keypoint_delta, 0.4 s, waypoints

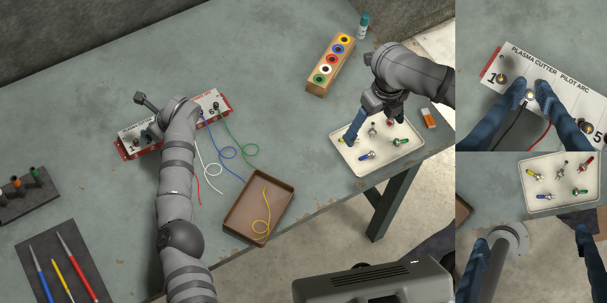R 337 1390 825, 0 100 0, 89 0 45, 124. L -211 1564 920, -39 86 33, 65 0 76, 15. Camera 1624, 0 88 48, 100 0 0

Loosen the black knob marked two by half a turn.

L500500500508500510494500493
